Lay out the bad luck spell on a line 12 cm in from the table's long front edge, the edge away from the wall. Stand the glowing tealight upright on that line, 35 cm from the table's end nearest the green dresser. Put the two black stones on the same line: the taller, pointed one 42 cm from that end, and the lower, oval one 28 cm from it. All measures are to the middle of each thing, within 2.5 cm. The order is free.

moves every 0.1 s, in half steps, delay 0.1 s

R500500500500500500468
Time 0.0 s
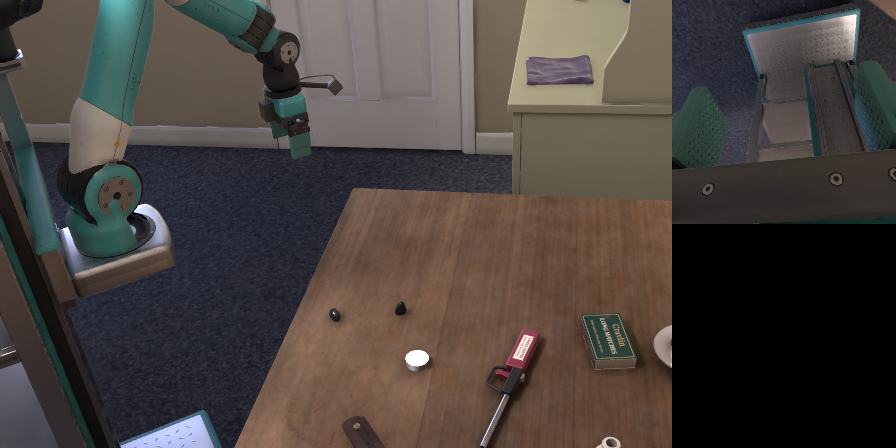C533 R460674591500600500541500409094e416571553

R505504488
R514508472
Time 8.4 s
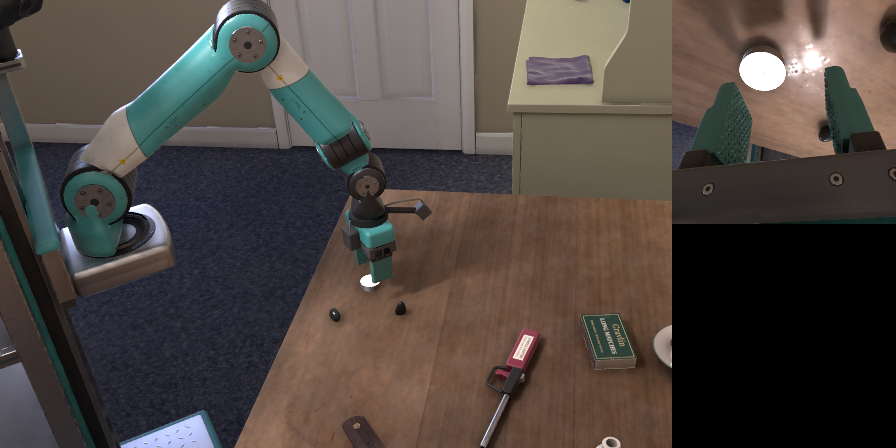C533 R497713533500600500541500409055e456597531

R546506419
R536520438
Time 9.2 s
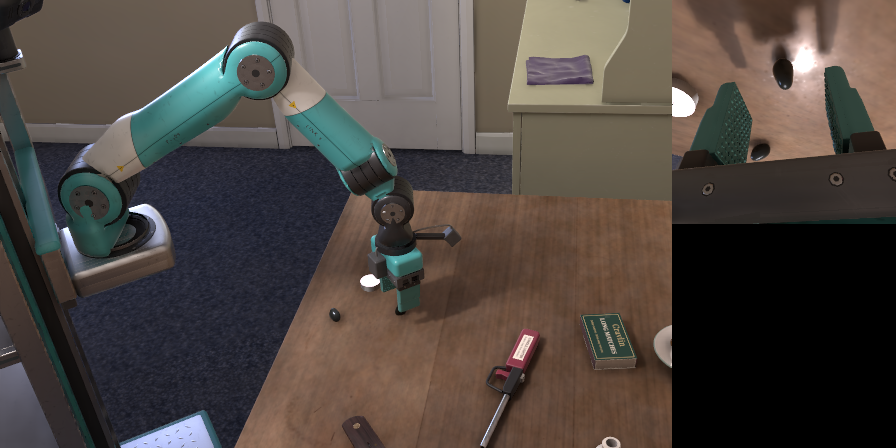C533 R505717519500600500541500409055e461603522

R500514500
R498528501
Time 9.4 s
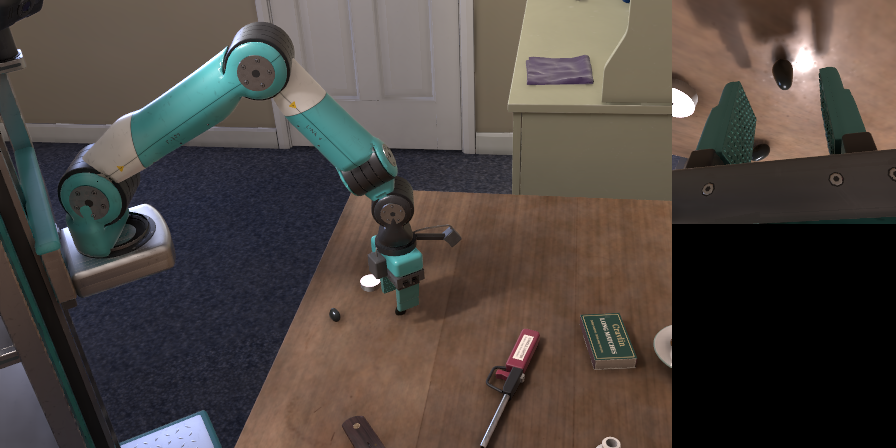C533 R505718519500600500541500409043e461603522

R498534501
R498532501
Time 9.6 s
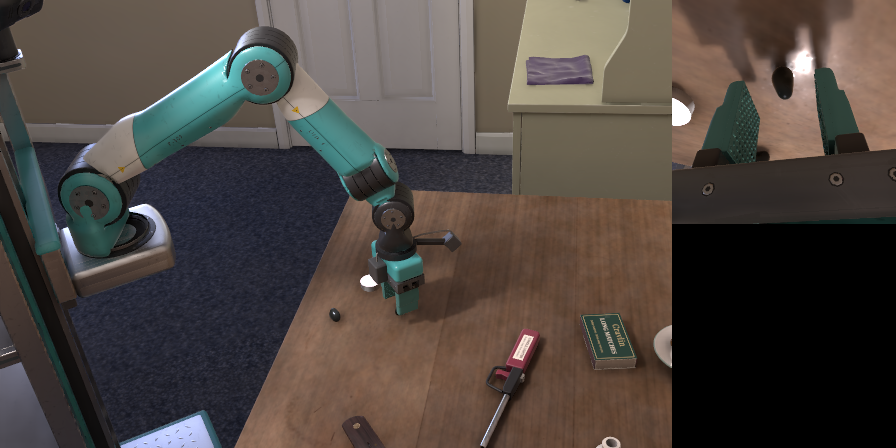C533 R504722519500600500541500409043e463606522

R501524502
R501518502
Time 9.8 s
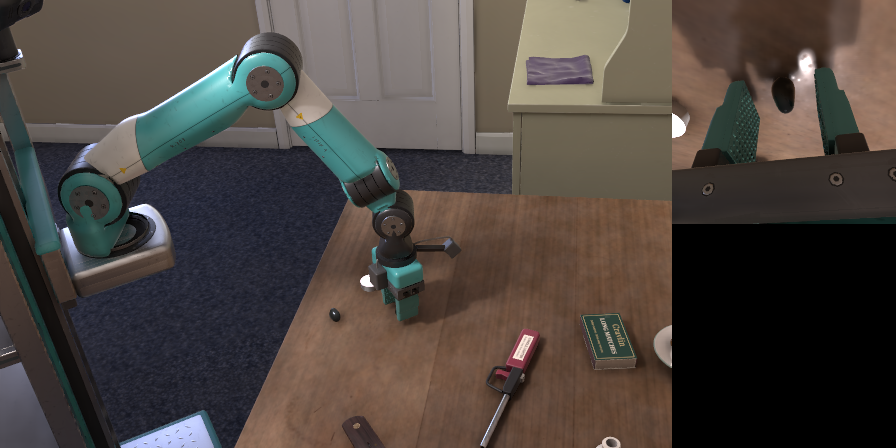C533 R505724519500600500541500409043e464608522

R500510500
hold
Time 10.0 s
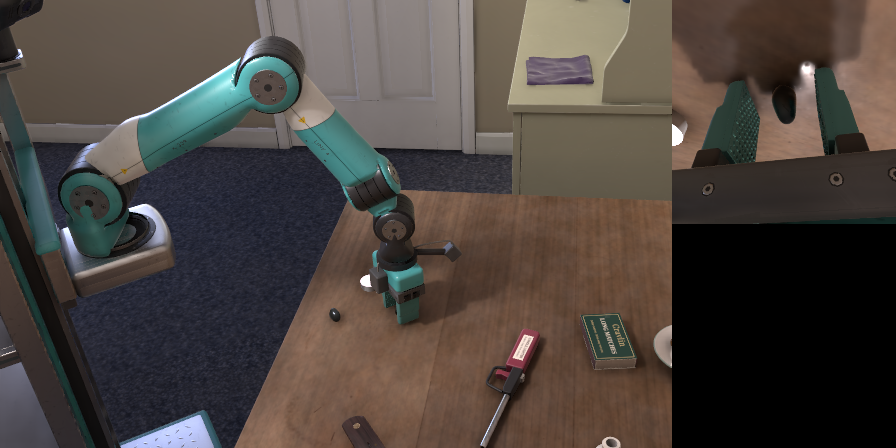C533 R505726520500600500541500409043e464609522

hold
hold
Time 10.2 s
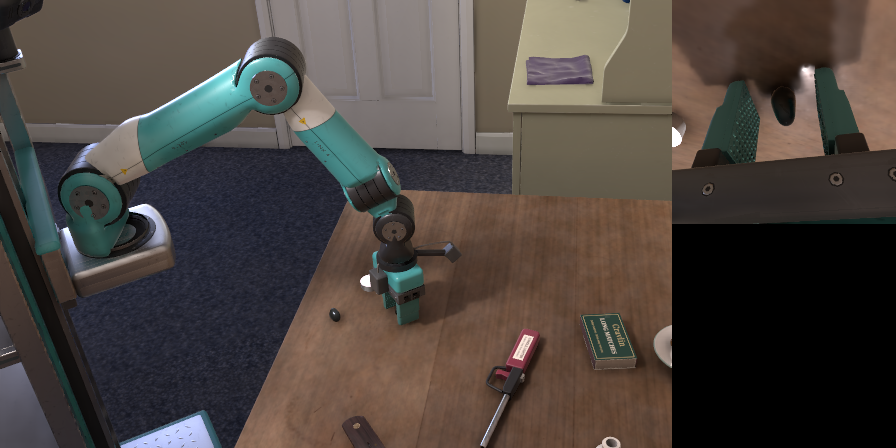C533 R505726519500600500541500409043e464609522

R500500500499500498460
R500500500499500498460
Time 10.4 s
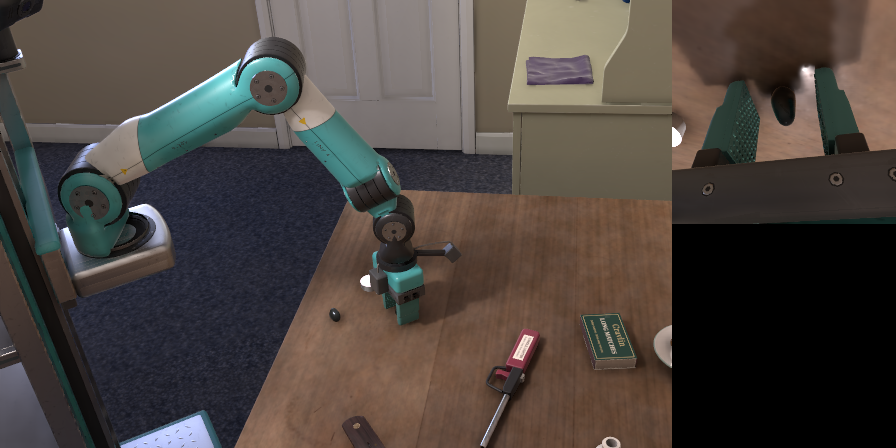C533 R505726519500600500541500409032e464609522

R500500500500500500468
hold
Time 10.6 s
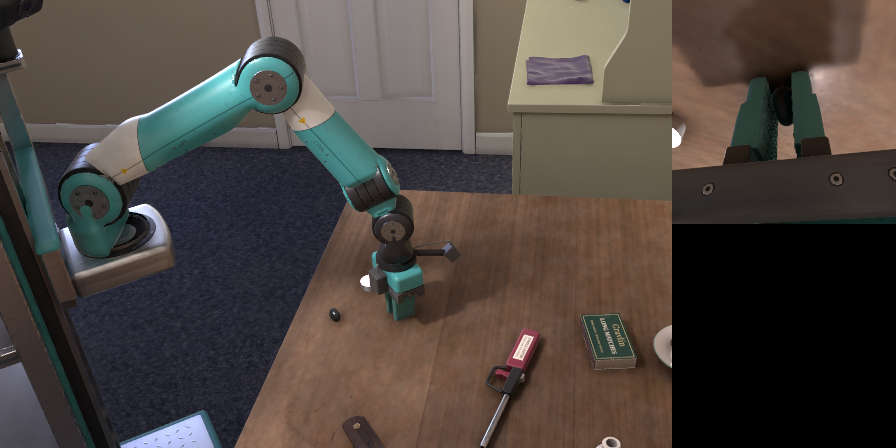C533 R505726519500600500541500409014e464609522

hold
hold
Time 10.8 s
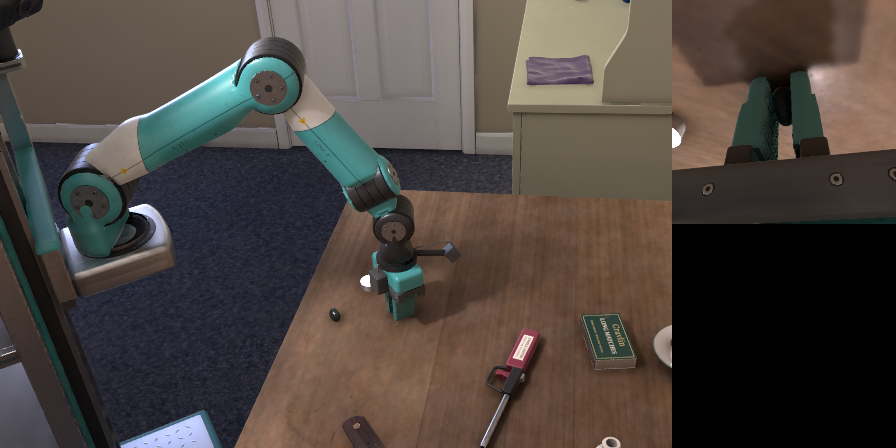C533 R505726519500600500541500409013e464609522

R498490501
R498474501
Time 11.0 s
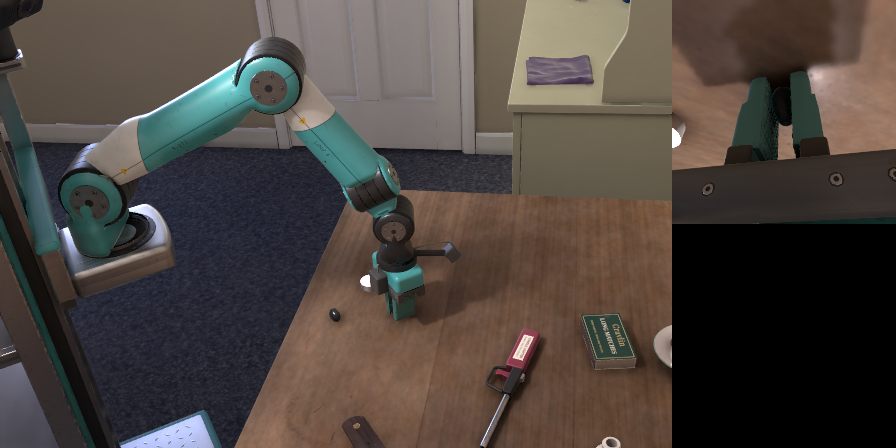C533 R505726519500600500541500409013e464609522

R497458502
R492452502
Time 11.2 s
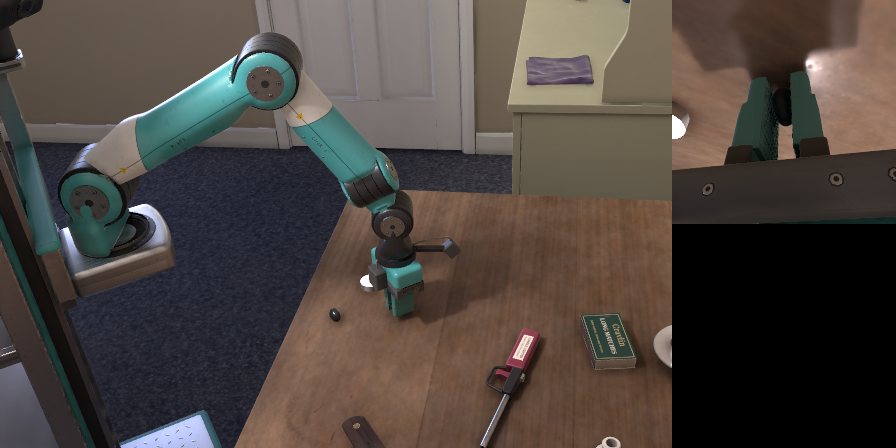C533 R504721520500600500541500409013e462605522

R490460503
hold
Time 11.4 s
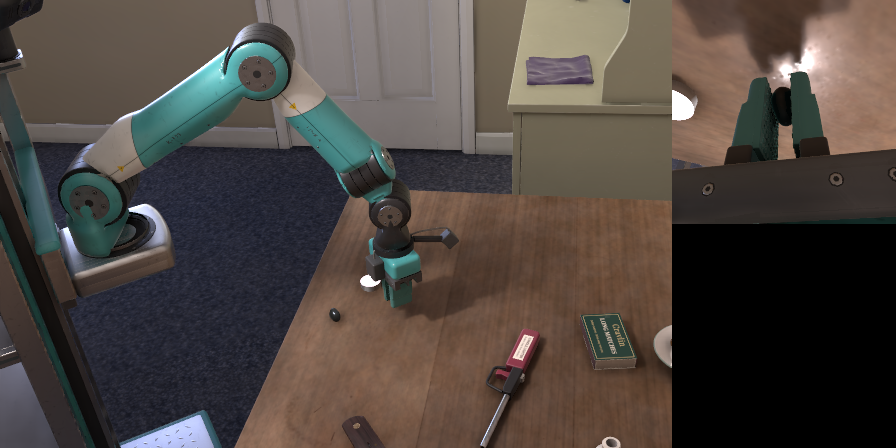C533 R503717520500600500541500409013e461603522

hold
R500500500
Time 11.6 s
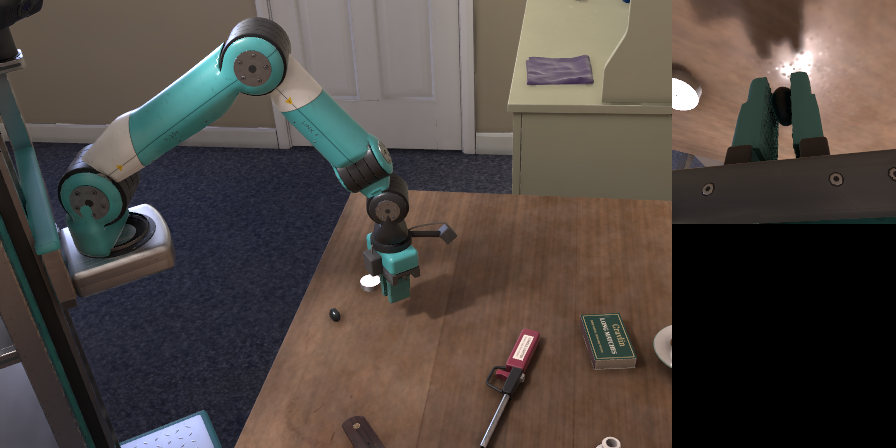C533 R503716520500600500541500409013e460601522

hold
R490496503500498500500
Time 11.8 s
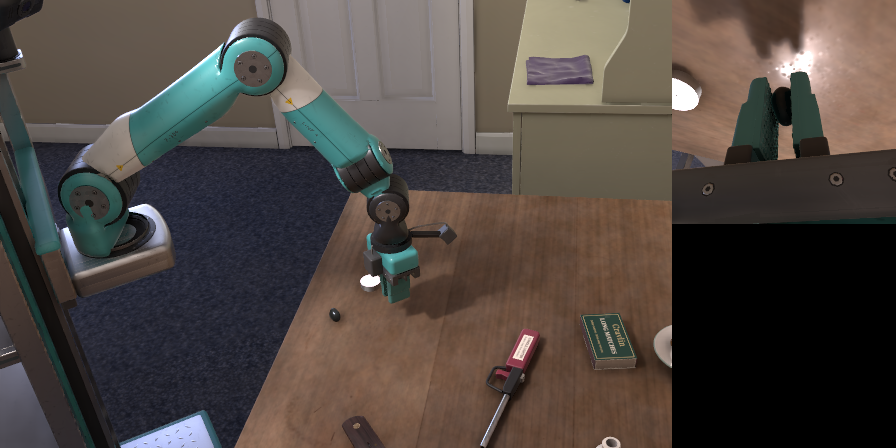C533 R503716520500600500541500409013e460601522

R470492508500494500500
R444498515500486500500
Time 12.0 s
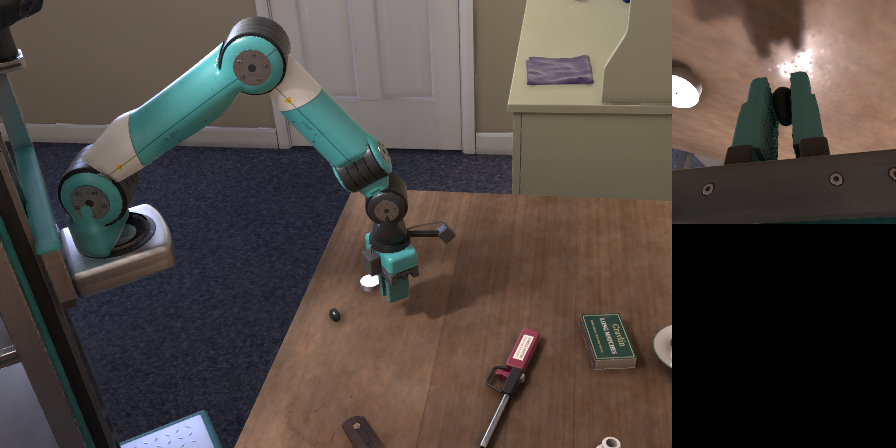C533 R502716520500600500541500409013e459601522

R423512523500476500500
R428532523500474500500
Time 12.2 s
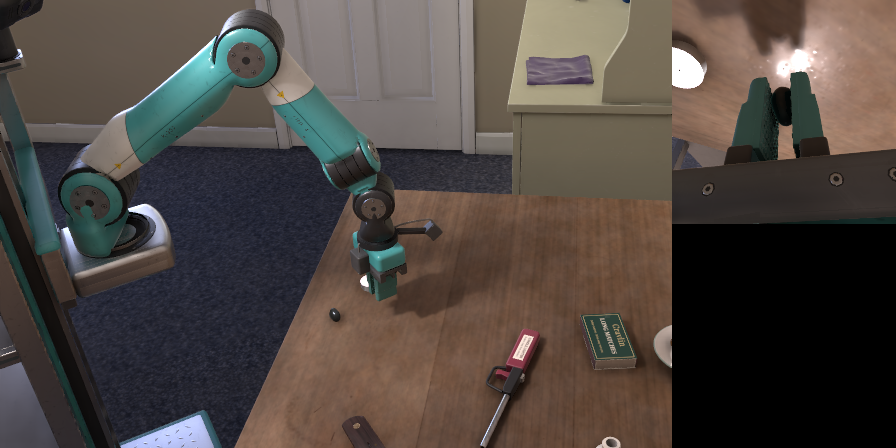C533 R495716522500600500547500412013e458598523

R457546513500484500500
R486546503500494500500
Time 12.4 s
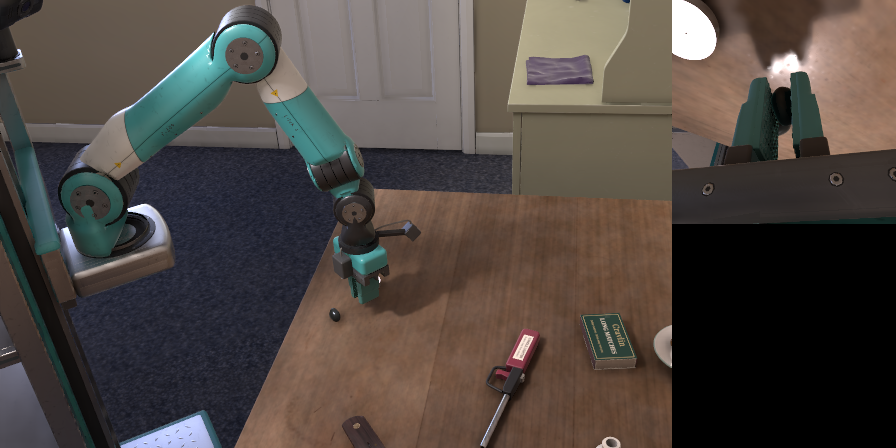C533 R488719524500600500554500416013e457597525

R497536499
R500518500
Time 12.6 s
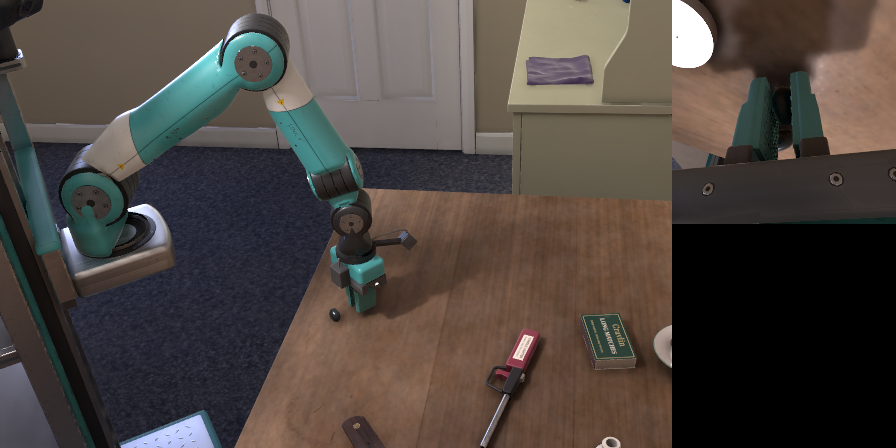C533 R488724524500600500556500417013e459600525

R500508500
hold
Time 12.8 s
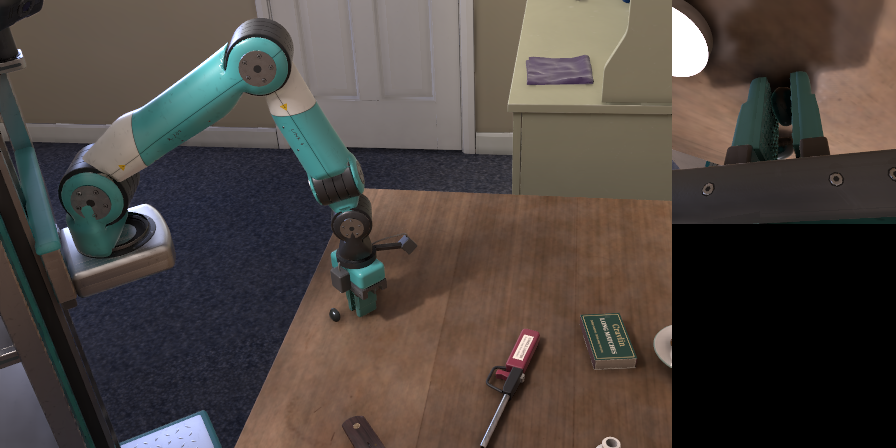C533 R488726524501600500556500417013e461602525

hold
R500500500500500500538
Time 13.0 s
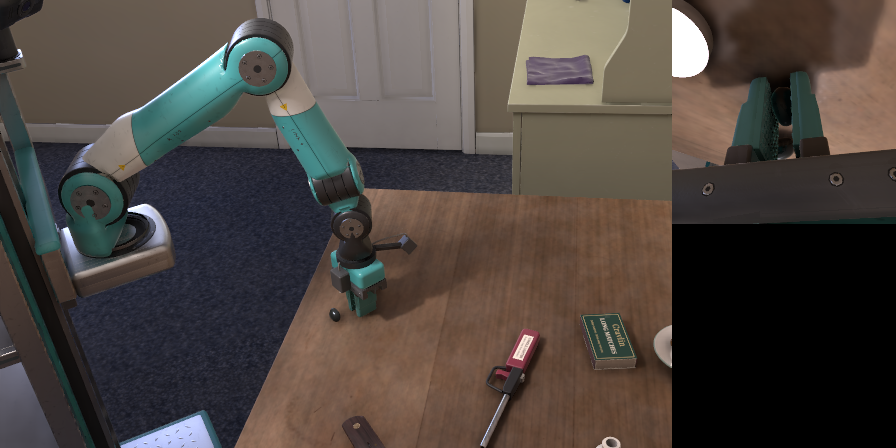C533 R488726524501600500556500417013e461602525

hold
hold
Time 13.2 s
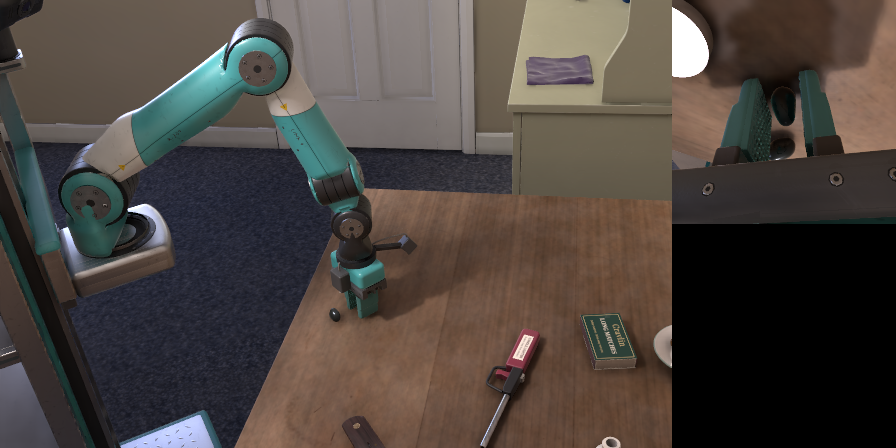C533 R488726524501600500556500417035e461602525

hold
R500494500
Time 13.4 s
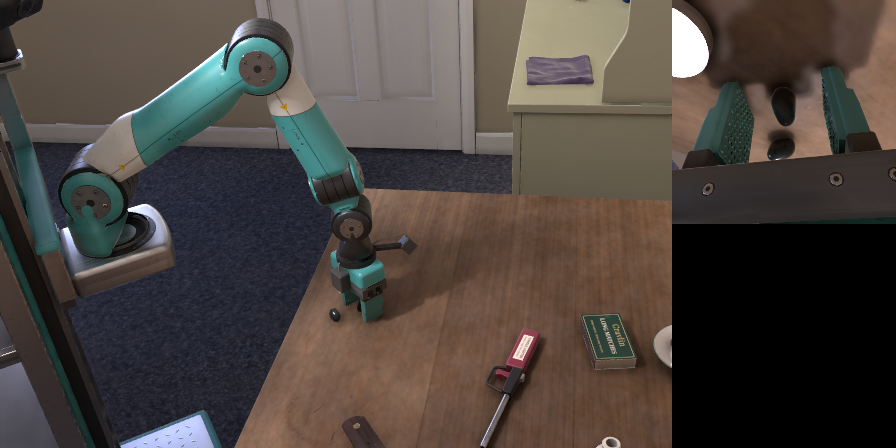C533 R488726524501600500556500417051e461602525

R500482500
R497462499500498500500
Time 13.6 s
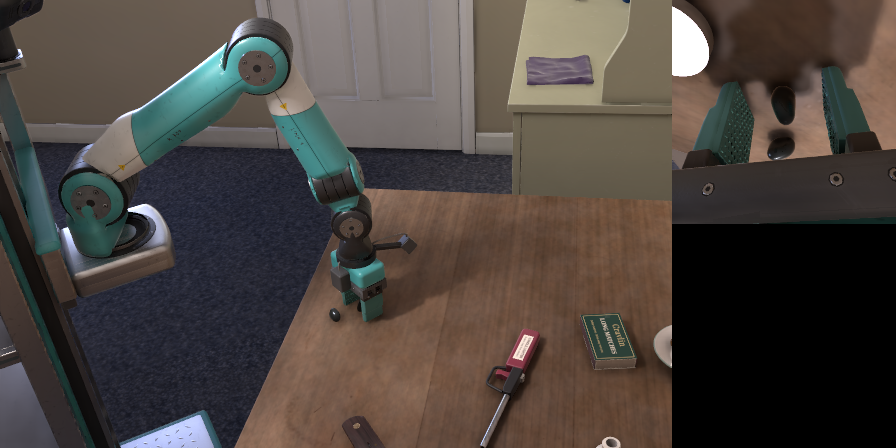C533 R488724524501600500556500417051e460601525

R494440497500496500500
R473440490500492500500
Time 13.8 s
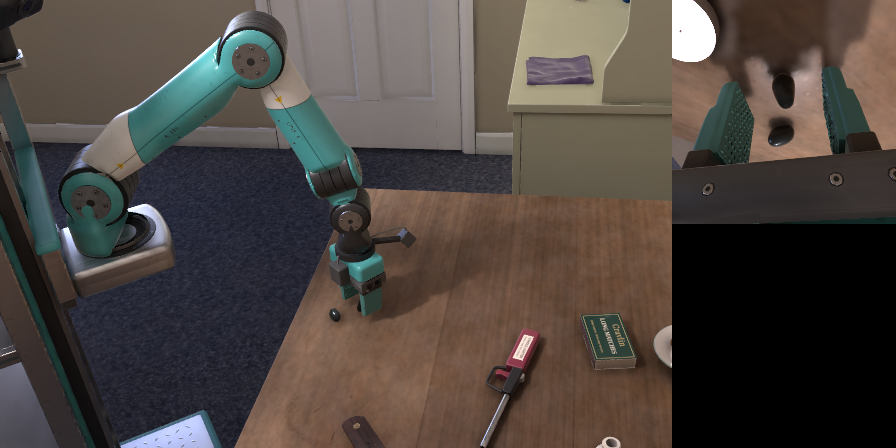C533 R487719524501600500557500418051e457597525

R447464479501488502500
R436494476501488502500
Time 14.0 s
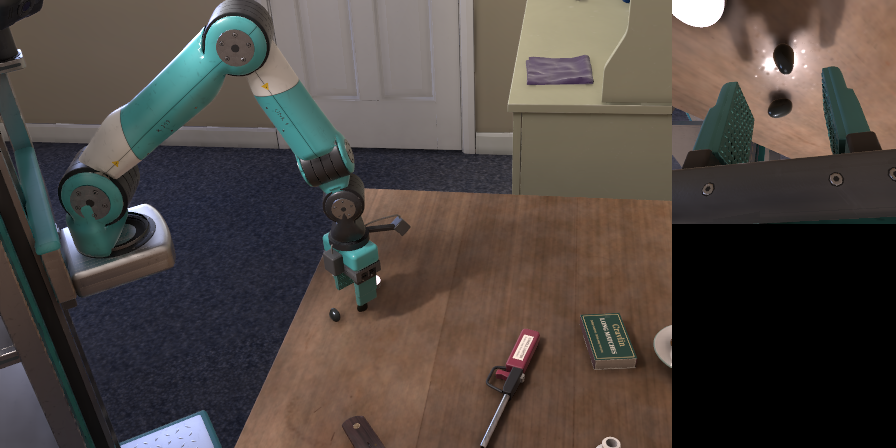C533 R482714522500600500560500420051e453592523

R450514480500492500500
R471518489
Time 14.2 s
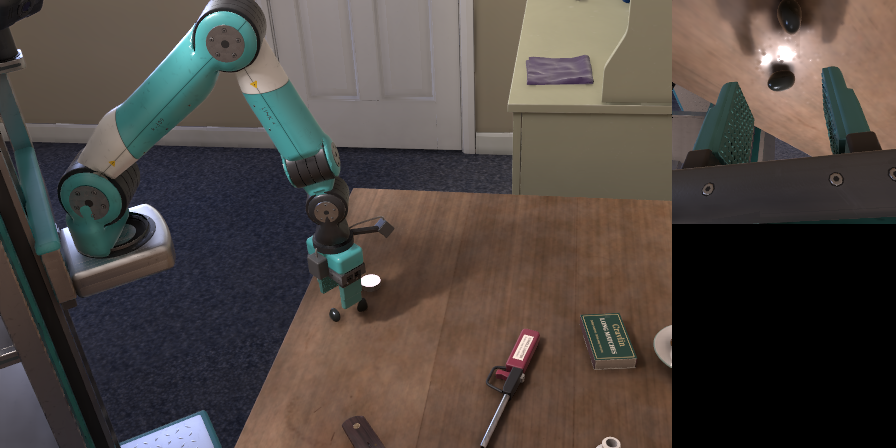C533 R476715520500600500563500422051e452591522

R488512495
hold
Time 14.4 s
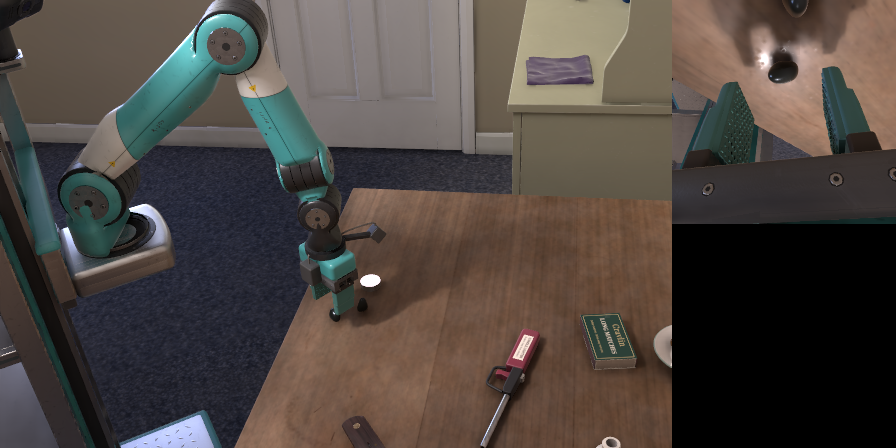C533 R475717520500600500563500422051e453592521

hold
hold
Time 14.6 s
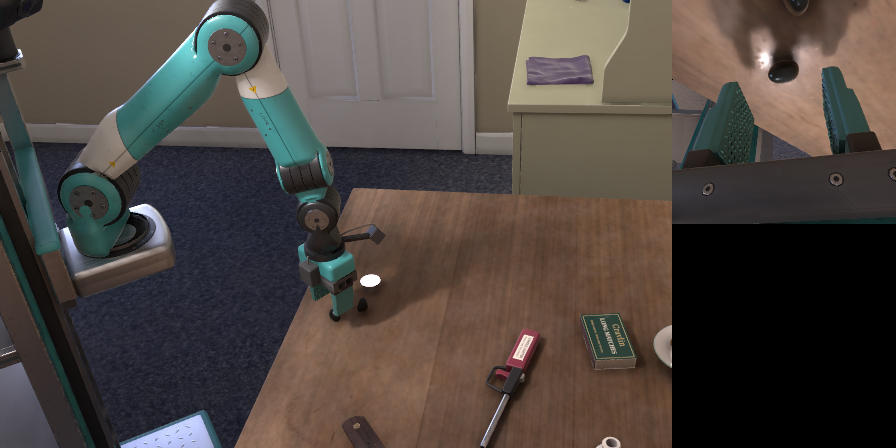C533 R475717519500600500563500422051e453592521

R500514500
R500530500
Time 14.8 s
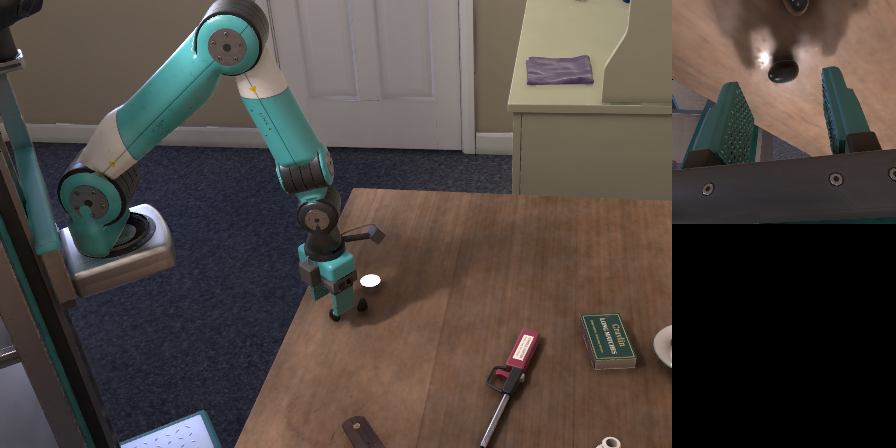C533 R475717519500600500563500422051e453592521

R500536500499498503500
R500532500
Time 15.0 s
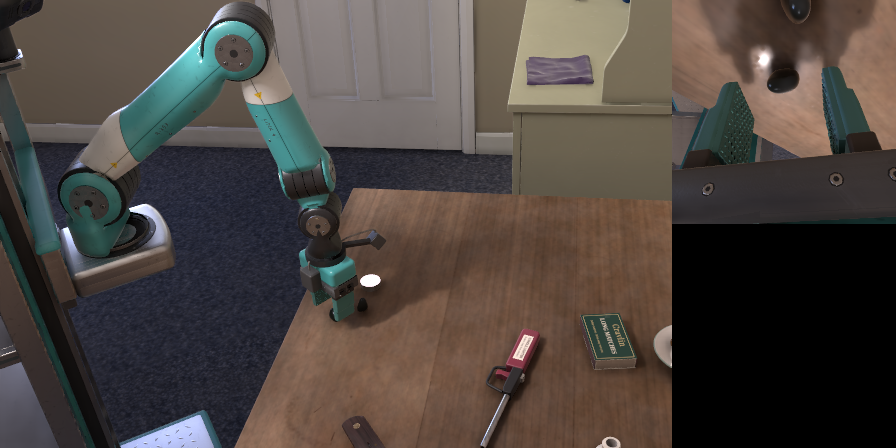C533 R475721519500600500563500422051e456596521

R500526500
R500518500
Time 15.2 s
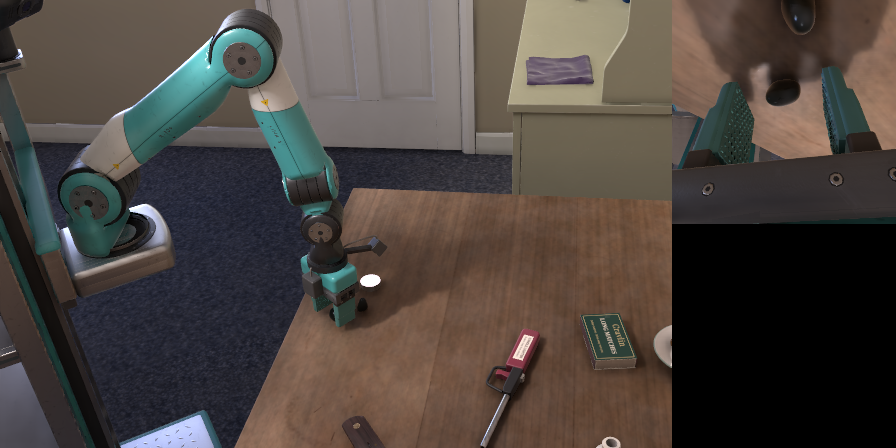C533 R475724519499600500563500423051e457597521

R500510500
hold
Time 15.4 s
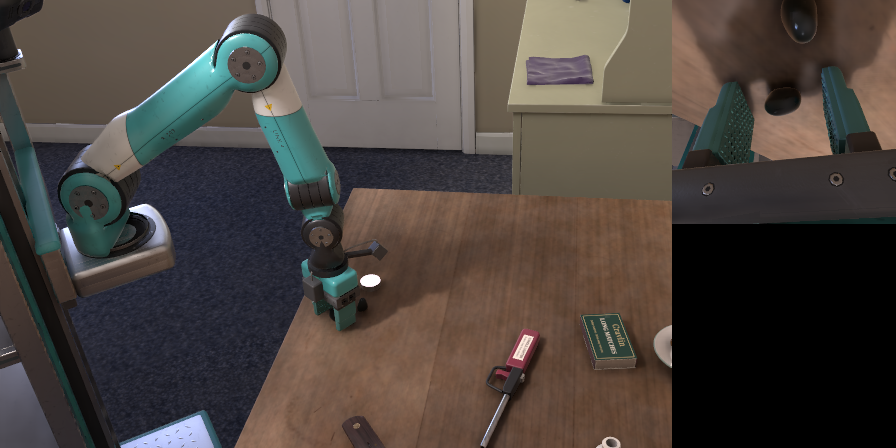C533 R475725519499600500563500423051e458599521

hold
hold
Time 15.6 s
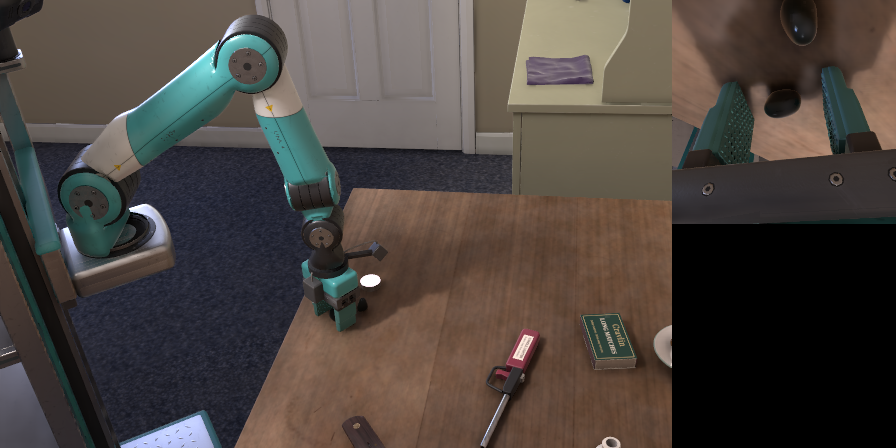C533 R475726519499600500563500423051e459599521

R498500501500500500460
R498500501500500500460
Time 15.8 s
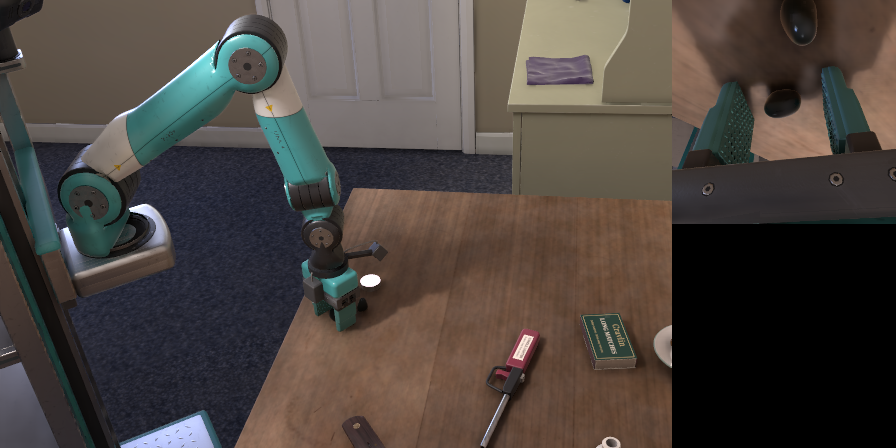C533 R475726519499600500563500423047e459599521

R500500500500500500460
R500500500500500500475
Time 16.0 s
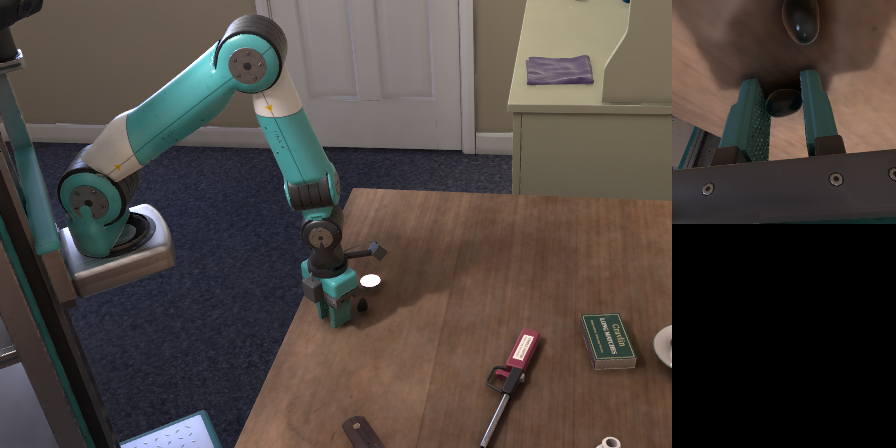C533 R475726520499600500563500423022e459599521

hold
hold
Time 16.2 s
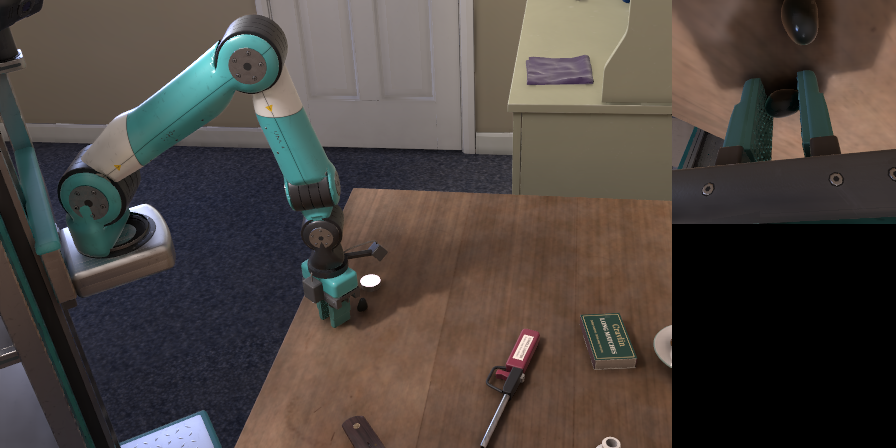C533 R475726520499600500563500423022e459599521

R500490500
R500474500499502498500
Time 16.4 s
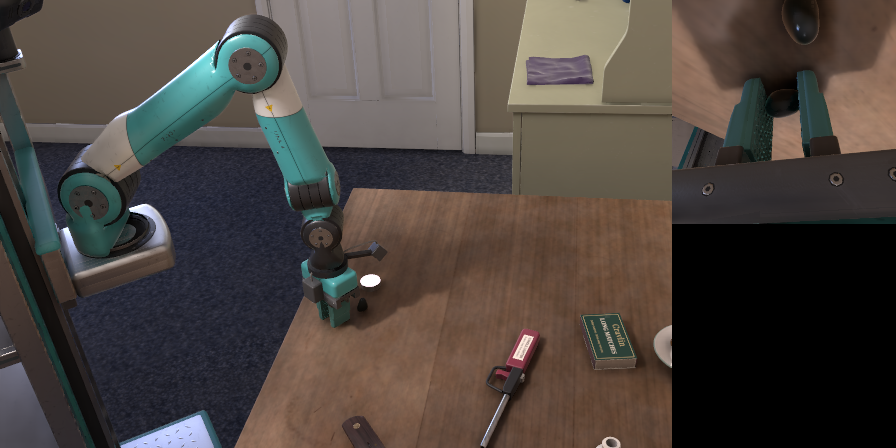C533 R475726520499600500563500423022e459599521

R502458503
R505452509
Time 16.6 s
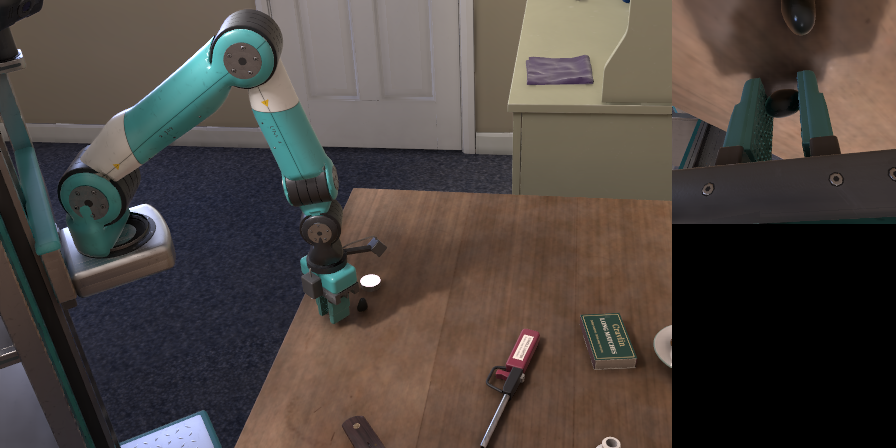C533 R475722520500600499563500422022e457597521

R505460509502500499500
R503478505
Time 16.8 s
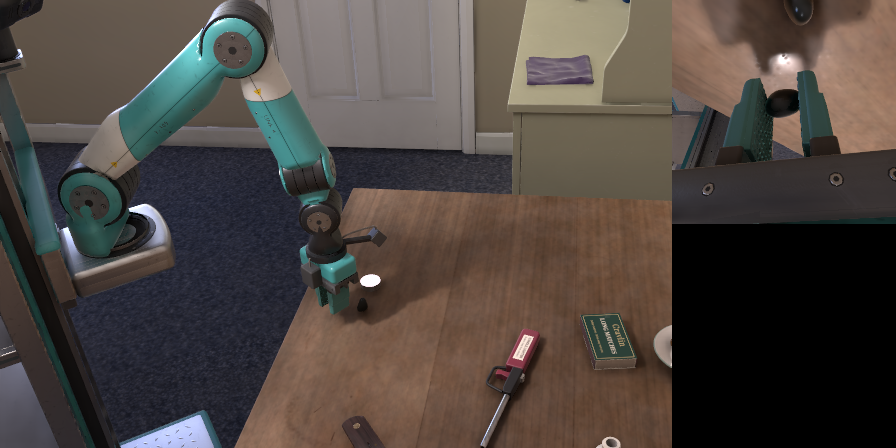C533 R476717521500600500563500422022e453592522

hold
hold
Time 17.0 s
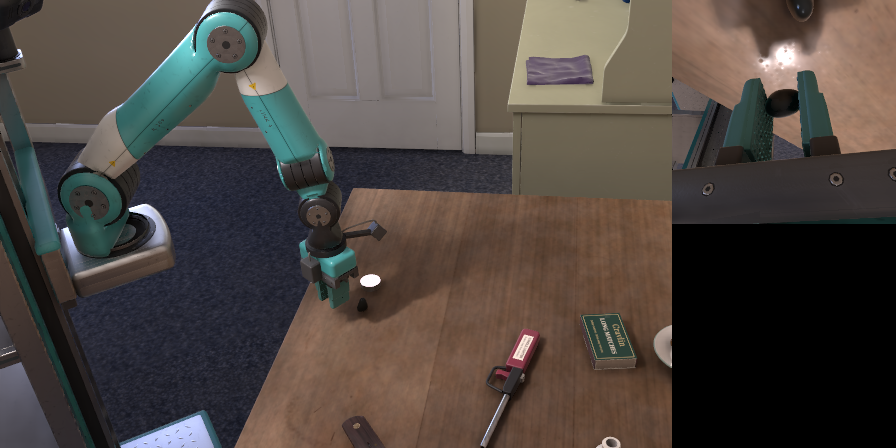C533 R476716521501600500563500422022e452591522

hold
R509496516
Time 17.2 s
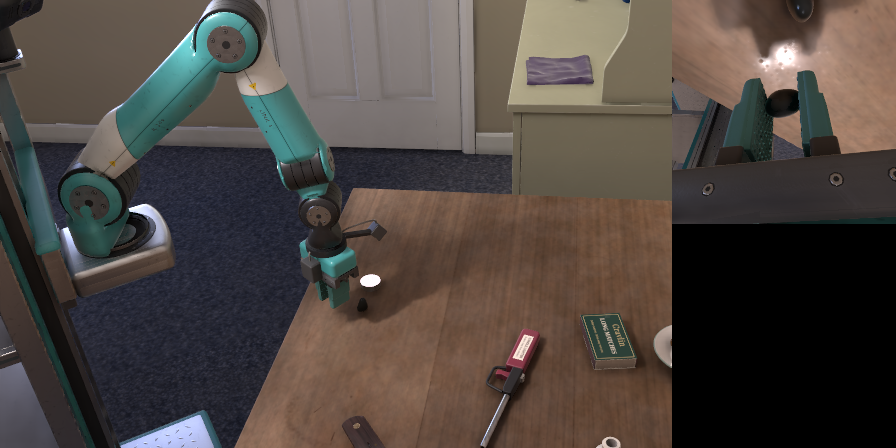C533 R476716521501600500563500422022e452591522

R520492535
R534486559
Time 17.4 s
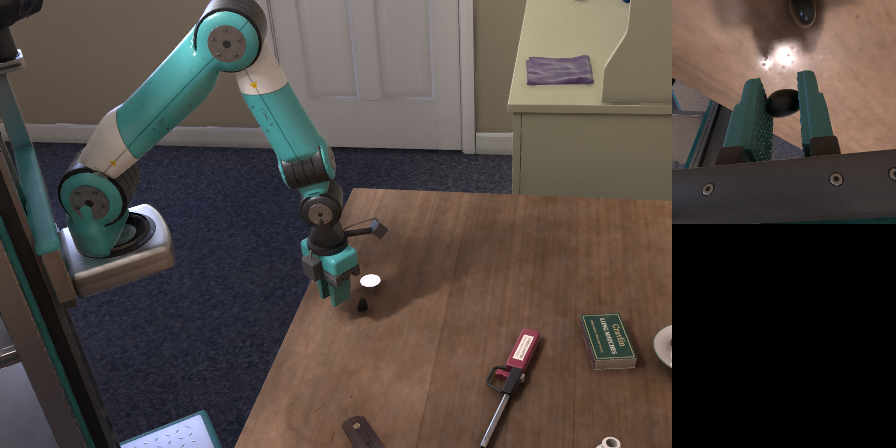C533 R477715524500600500563500422022e452591525

R543486577
R550488589
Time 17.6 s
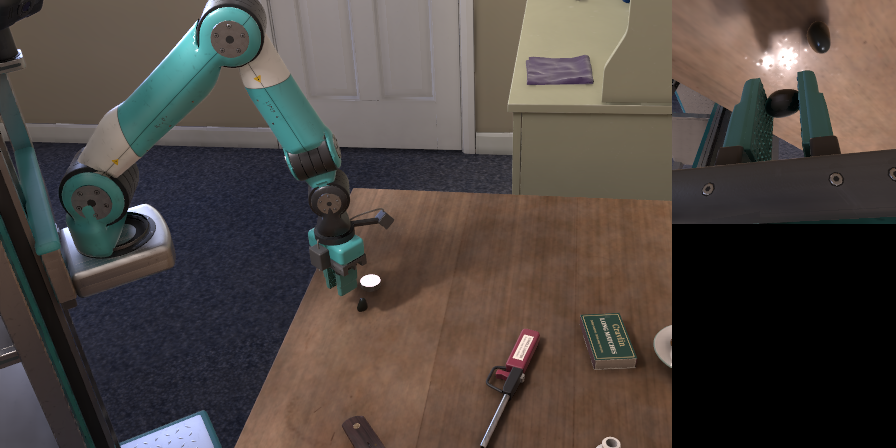C533 R481714529501600500563500422022e452591527

R553494594
R554498596500500500500
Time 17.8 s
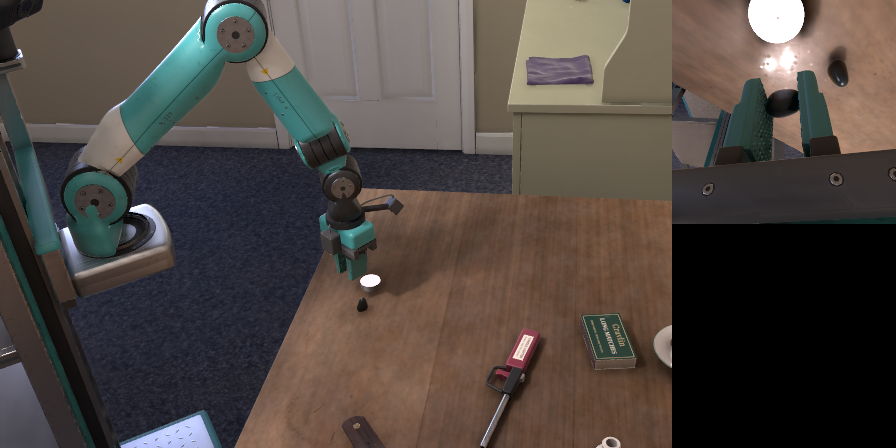C533 R486713538500600500563500422022e452592533

R552506592
R542528575
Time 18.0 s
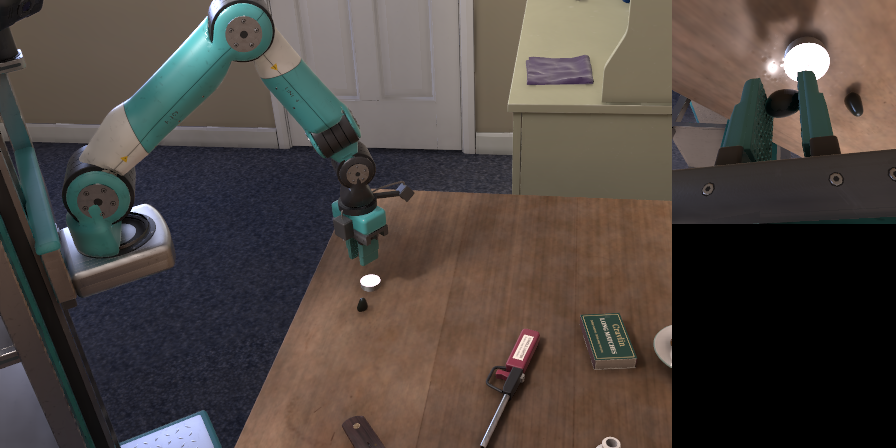C533 R491713548500600500563500422022e453594539

R532552556
R516556528
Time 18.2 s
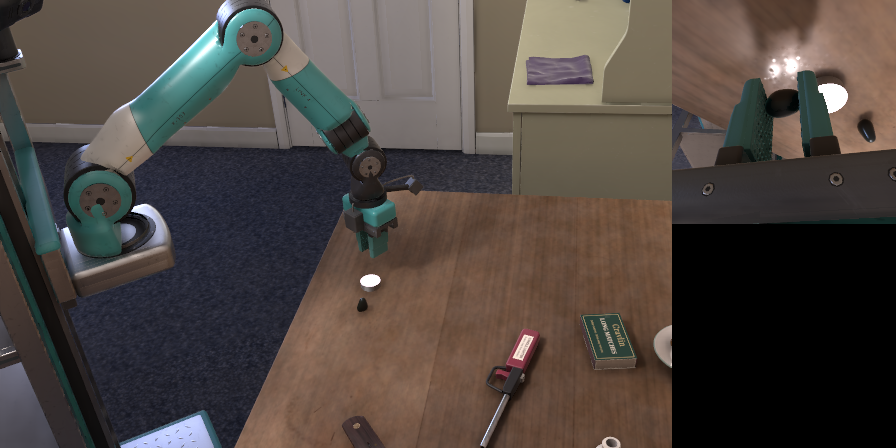C533 R496718557500600500563500422022e457601546

R506546510500500500500
R501532502
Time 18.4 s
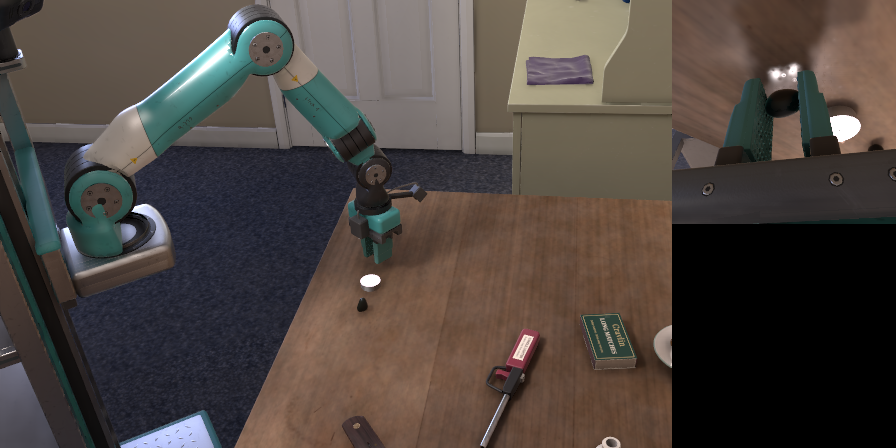C533 R497722558500600500563500422022e459604547

R500524500
R499512498
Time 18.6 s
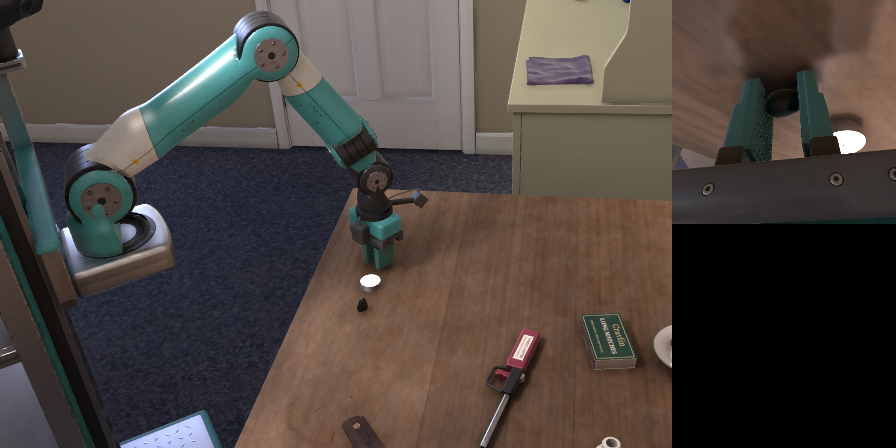C533 R497726558500600500563500422022e461607548

hold
hold
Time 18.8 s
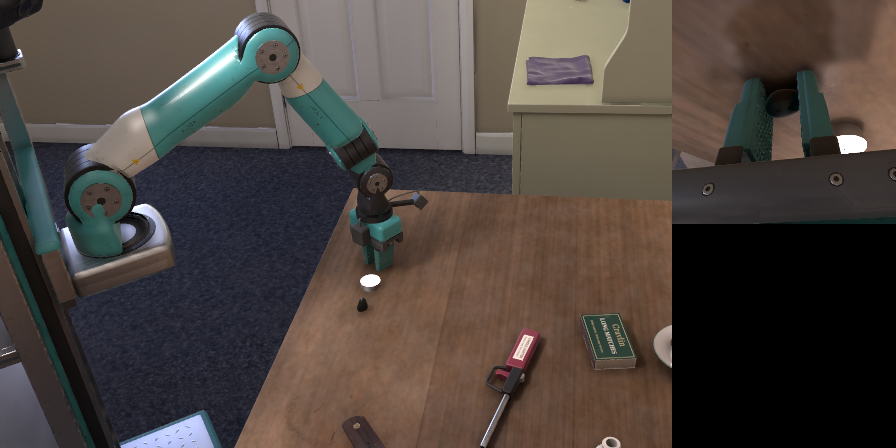C533 R497726558500600500563500422022e461607548

R499504498500500500540
R499504498500500500540
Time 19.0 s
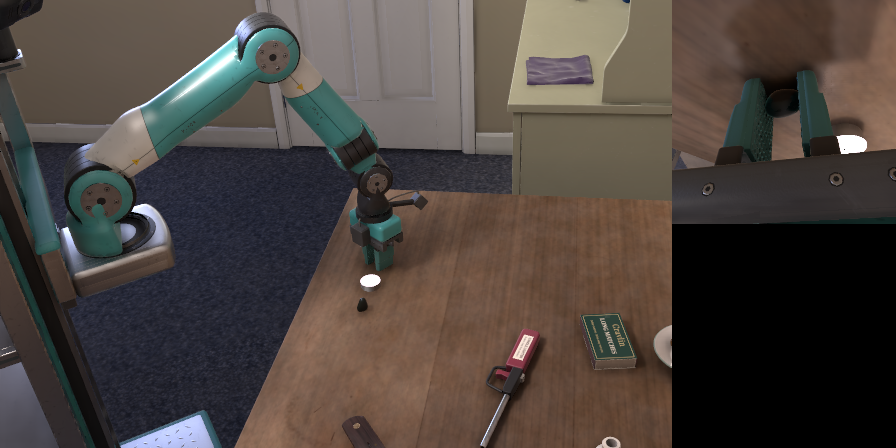C533 R497726558500600500563500422022e461607548

R499504498500500500540
R498500501500500500540
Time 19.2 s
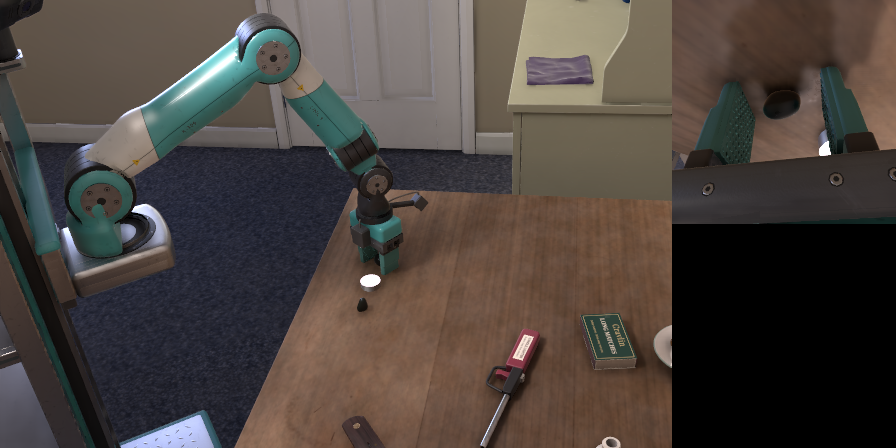C533 R497726558500600500563500422060e461608548

R498500501500500500526
hold
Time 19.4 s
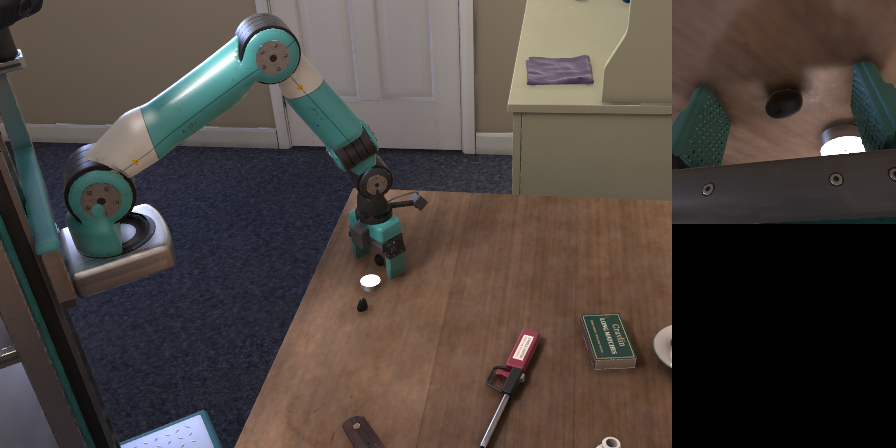C533 R497726558500600500563500422094e461608548

R500492500
R500478500
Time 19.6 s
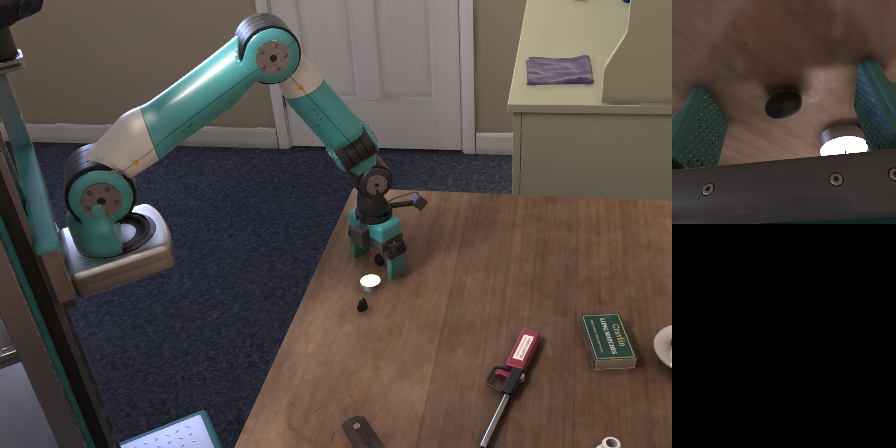C533 R497726558500600500563500422094e461607548

R500450500
R497420499
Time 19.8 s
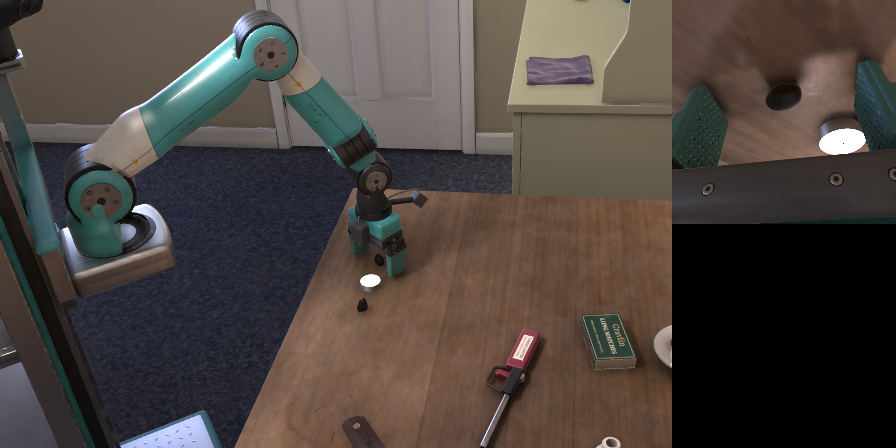C533 R497723558500600500563500422094e460606547

R488400495
R474392491
